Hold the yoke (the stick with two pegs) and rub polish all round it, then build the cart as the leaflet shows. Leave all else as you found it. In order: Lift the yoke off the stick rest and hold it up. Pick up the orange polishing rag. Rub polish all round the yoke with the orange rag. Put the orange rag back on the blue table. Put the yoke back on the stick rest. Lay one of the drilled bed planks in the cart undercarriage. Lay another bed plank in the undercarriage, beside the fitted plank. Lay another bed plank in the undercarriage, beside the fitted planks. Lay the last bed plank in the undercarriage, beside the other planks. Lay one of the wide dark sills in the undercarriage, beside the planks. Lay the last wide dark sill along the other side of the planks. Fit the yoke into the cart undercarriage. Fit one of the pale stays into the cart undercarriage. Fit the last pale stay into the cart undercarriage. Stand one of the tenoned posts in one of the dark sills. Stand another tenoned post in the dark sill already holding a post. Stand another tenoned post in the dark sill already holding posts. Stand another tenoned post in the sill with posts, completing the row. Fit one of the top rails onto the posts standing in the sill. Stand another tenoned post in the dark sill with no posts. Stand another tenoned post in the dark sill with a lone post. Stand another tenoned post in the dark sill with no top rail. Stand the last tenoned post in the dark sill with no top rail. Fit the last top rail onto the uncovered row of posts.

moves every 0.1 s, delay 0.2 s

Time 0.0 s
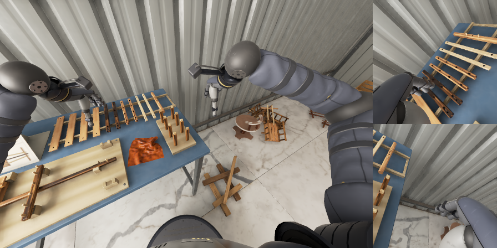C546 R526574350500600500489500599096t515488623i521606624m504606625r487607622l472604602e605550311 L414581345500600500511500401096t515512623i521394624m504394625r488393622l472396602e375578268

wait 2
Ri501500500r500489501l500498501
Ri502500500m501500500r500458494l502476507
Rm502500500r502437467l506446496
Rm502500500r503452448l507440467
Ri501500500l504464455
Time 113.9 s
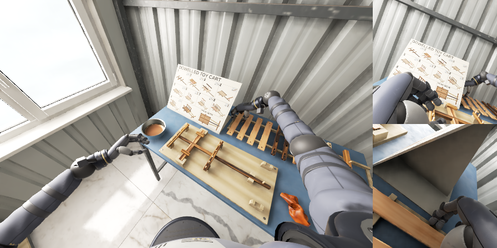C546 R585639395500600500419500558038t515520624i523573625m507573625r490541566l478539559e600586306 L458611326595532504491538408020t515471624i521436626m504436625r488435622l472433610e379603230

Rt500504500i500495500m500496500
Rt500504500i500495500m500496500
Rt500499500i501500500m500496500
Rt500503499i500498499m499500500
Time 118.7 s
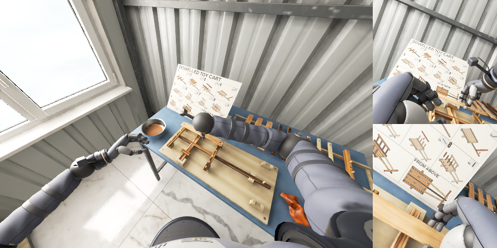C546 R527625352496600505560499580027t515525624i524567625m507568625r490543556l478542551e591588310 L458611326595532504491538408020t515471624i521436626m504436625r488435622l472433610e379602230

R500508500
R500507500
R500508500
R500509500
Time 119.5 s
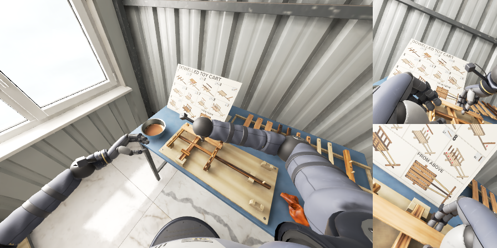C546 R527630352496600505560499580027t515525624i524567625m507568625r490543556l478542551e591591308 L458611326595532504491538408020t515471624i521436626m504436625r488435622l472433610e379602230

R500500500t500503500i500499500m500499500
Rt500499500i500501500m500501500
Rt500498500i500502500m500502500
Rt500497500i500503500m500503500
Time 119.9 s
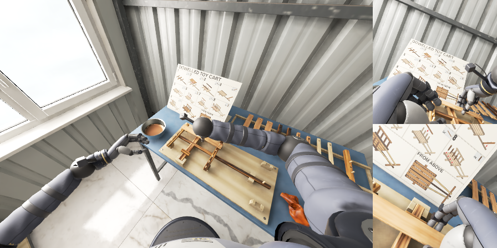C546 R527630352496600505560499580030t515524625i524568625m507569625r490543556l478542551e591591308 L458611326595532504491538408020t515471624i521436626m504436625r488435622l472433610e379602230

Rt500496500i500504500m500504500
Ri500504500m500504500r500499502l501498502
Ri500503500r500498506l500499503
Rr500499504l500498506
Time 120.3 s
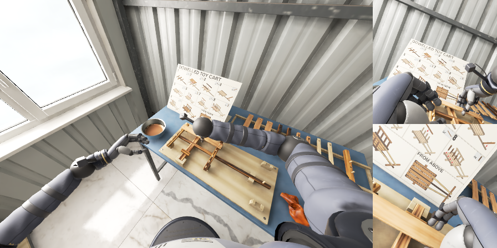C546 R527630352496600505560499580038t515520625i524573625m507573625r490542558l479541552e591591308 L458611326595532504491538408020t515471624i521436626m504436625r488435622l472433610e379602230

hold
R500499500r500500502l500500503
R500492500l501500502
R500485500r500500502
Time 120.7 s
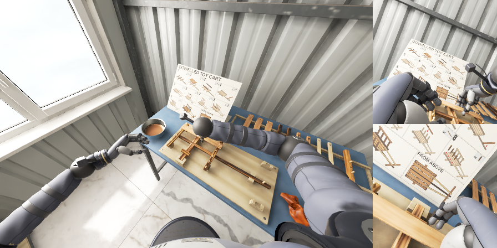C546 R527630352496600505560499580039t515520625i524574625m507574625r490541561l478540557e591591308 L458611326595532504491538408020t515471624i521436626m504436625r488435622l472433610e379602230

R500480500r500500502
R500480499r500500502l500500501e498489506
R500487500r500500502
hold
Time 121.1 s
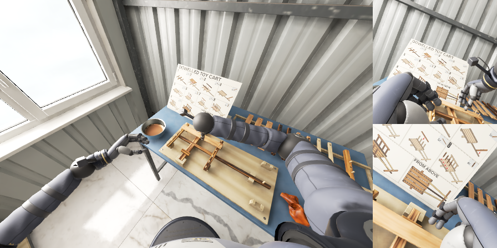C546 R527622352496600505560499580040t515519625i524574625m507574625r490541564l479539559e591587310 L458611326595532504491538408020t515471624i521436626m504436625r488435622l472433610e379602230

R500500500r500499501
Rr500499501
R501498500500499500500
R507487502500494500500
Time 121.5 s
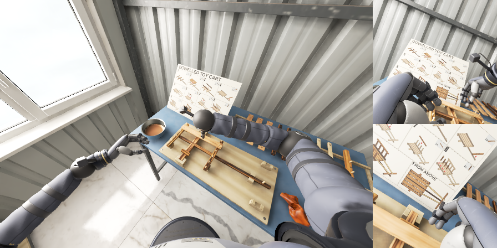C546 R527621352496600505560499580040t515519625i524574625m507574625r490540566l478539559e591587310 L458611326595532504491538408020t515471624i521436626m504436625r488435622l472433610e379603230

R515476504500488499500
R523475506500484499500
R528479507500482500500
R531483508500481500500
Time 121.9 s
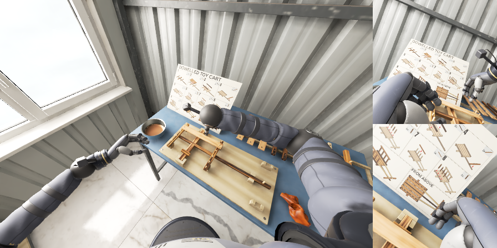C546 R535612354496600504543498590040t515519625i524574625m507574625r490540566l478539559e600581308 L458611326595532504491538408020t515471624i521436626m504436625r488435622l472433610e379602230

R532487509500482499500
R532490510500482499500
R531492510500482499500
R531495510500482500500
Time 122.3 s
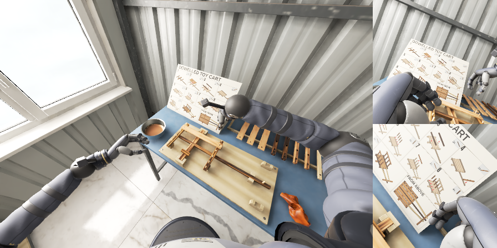C546 R548607358497600503517498599040t515519625i524574625m507574625r490540566l478539559e616574297 L458611326595532504491538408020t515471624i521436626m504436625r488435622l472433610e379603230

R531497510500481500500e525484472
R531500511500481499500e521484475
R530502511500482499500
R529504512500482500500
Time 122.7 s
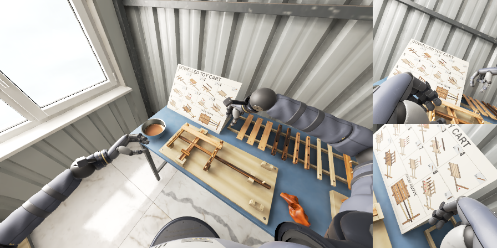C546 R560606362497600501492498600040t515519625i524574625m507574625r490540566l478539559e626567286 L458611326595532504491538408020t515471624i521436626m504436625r488435622l472433610e379602230

R529505513500482500500
R529507513501482499500
R529510513501481499500
R528513513500481499500
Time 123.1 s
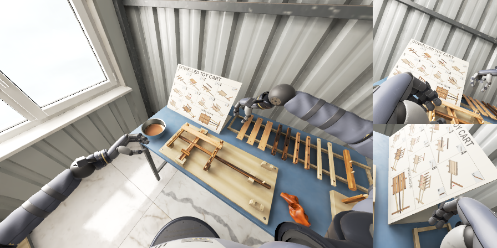C546 R573608367497600501465499594040t515519625i524574625m507574625r490540566l478539559e630565280 L458611326595532504491538408020t515471624i521436626m504436625r488435622l472433610e379602230

R526516514500481499500
R523520514500481499500
R522523515501482499500
R521526516501482499500
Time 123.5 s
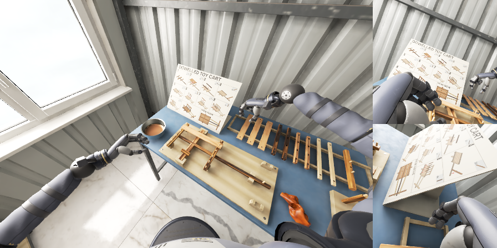C546 R584615373498600500440499580040t515519625i524574625m507574625r490540566l478539559e629567281 L458611326595532504491538408020t515471624i521436626m504436625r488435622l472433610e379602230

R519528515500482499500
R514526513500485499500
R509520510501489499500
R505511505501494499500
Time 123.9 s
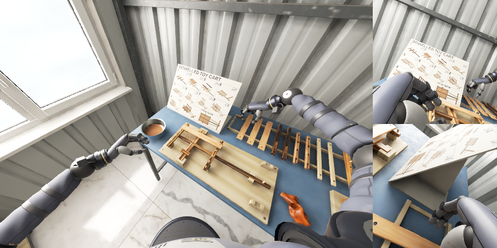C546 R593628380499600500421499561040t515519625i524574625m507574625r490540566l478539559e622573289 L458611326595532504491538408020t515471624i521436626m504436625r488435622l472433610e379602230

hold
hold
hold
R500510500
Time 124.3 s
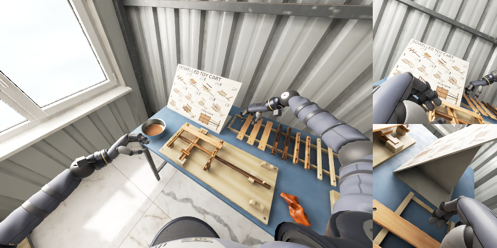C546 R594629381499600500419499558040t515519625i524574625m507574625r490540566l478539559e620575291 L458611326595532504491538408020t515471624i521436626m504436625r488435622l472433610e379602230

R500520500
R499522500
R499517501
R500509500
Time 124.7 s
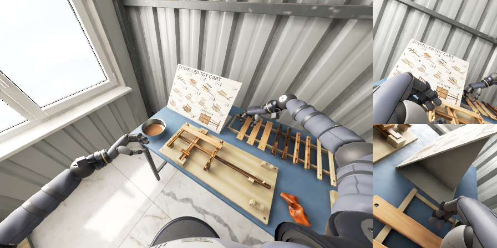C546 R594636381500600500419500558040t515519625i524574625m507574625r490540566l478539559e619577292 L458611326595532504491538408020t515471624i521436626m504436625r488435622l472433610e379602230

hold
hold
R500500500t500505500i500496500m500496500
Rt500506500i500495500m500495500
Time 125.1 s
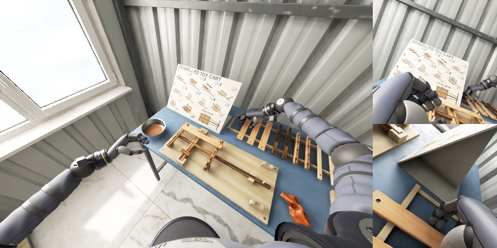C546 R594638381500600500419499558040t515519625i524574625m507574625r490540566l478539559e619578292 L458611326595532504491538408020t515471624i521436626m504436625r488435622l472433610e379602230

Ri500495500m500495500
Rt500505500i500495500m500495500
Rt501500500i500495500m500495500
Rt501504499i499499500m500499500
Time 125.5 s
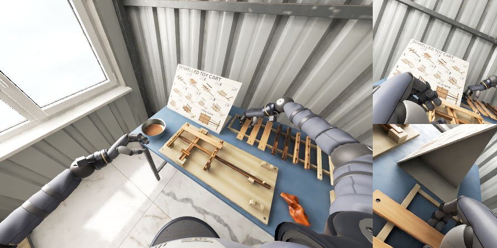C546 R594638381500600500419500558029t515524625i524569626m507569625r490540566l478539559e619579292 L458611326595532504491538408020t515471624i521436626m504436625r488435622l472433610e379602230

Rt501510498i499498499m500498499r500500498l501500498
Rt501515496i499496498m499497498r500500497
R500498500t500513497m499495498r500500497l501500497
R500489500i499493498m500493498r500500497
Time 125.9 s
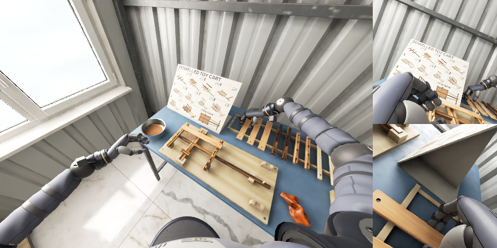C546 R594638381500600500419500558027t515526624i524569625m506569625r490540564l479539558e618579292 L458611326595532504491538408020t515471624i521436626m504436625r488435622l472433610e379602230

R499478499500502500500i499492499m500493498r500500497l500500498e507488497
R497465498501508500500r500500497l500500498e514481490
R493455496502513500500
R488452494503516501500t501512497r500501497l500501498
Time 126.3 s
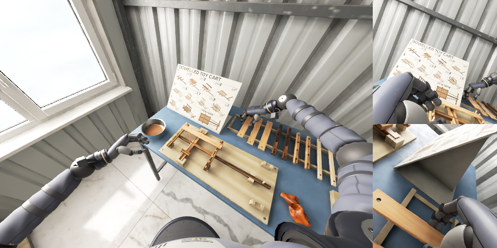C546 R593630381500600501422499563027t515526624i523568626m506568625r490540561l479540555e622574290 L458611326595532504491538408020t515471624i521436626m504436625r488435622l472433610e379602230

R483455492503517501500
R478461490503518501500r500501498l500501498
R473467488503518501500
R468474486502518501500i500494498r500501498l500501498
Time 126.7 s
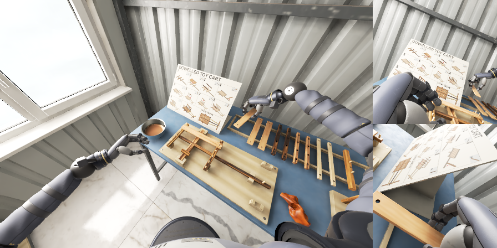C546 R584609377500600506443495582027t515526624i523568626m506568625r490541558l478541552e628566283 L458611326595532504491538408020t515471624i521436626m504436625r488435622l472433610e379603230

R465479485502518501500
R463485484503518501500
R462491483503518501500r499502499
R462496483502518501500
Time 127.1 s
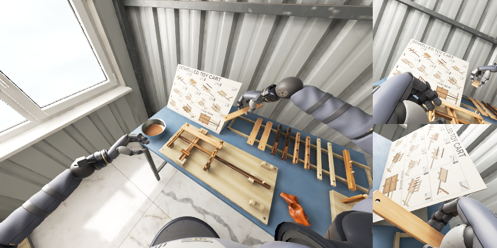C546 R571601371501599510464491593027t515526624i524568625m506568625r490542556l478542551e629564282 L458611326595532504491538408020t515471624i521436626m504436625r488435622l472433610e379603230

R462499483502518501500
R461502484503518501500e479510527
R461505484503519501500e475513530
R461507483503519500500e469516533
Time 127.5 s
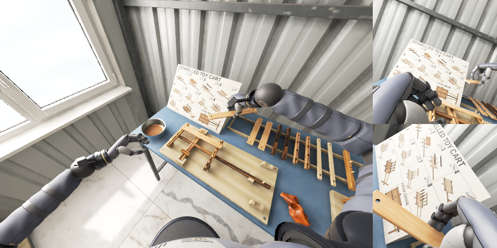C546 R552600363504599514494486599027t515526624i524568625m506568625r490543556l478542551e623568290 L458611326595532504491538408020t515471624i521436626m504436625r488435622l472433610e379603230

R462511483503518500500e463520533
R462514484503518500500e457521533
R462517484502518500500e454522530
R465518485502516500500e453521524
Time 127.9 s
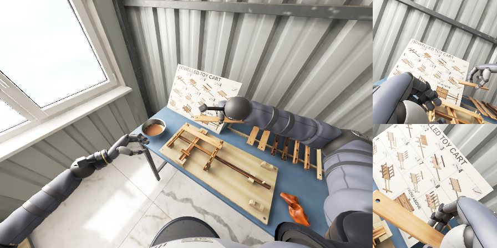C546 R536605356507598518521481596027t515526624i524568625m506568625r490543556l478542551e608576304 L458611326595532504491538408020t515471624i521436626m504436625r488435622l472433610e379602230

R468520486502515501500e457513520
R470523486502515501500e460484526
R471528487502515500500e458460531
R477530490502515500500e457464525
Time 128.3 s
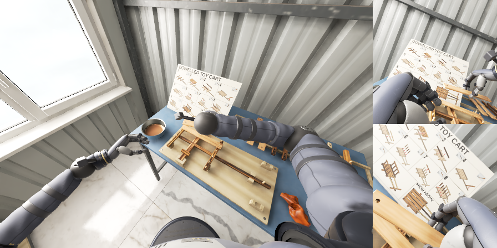C546 R522615350511598519543478588027t515526624i524568625m506568625r490543556l478542551e589578315 L458611326595532504491538408020t515471624i521436626m504436625r488435622l472433610e379602230

R484529494502512500500e466487513
R492523496501508500500e478501505
R498512497e490501502
hold
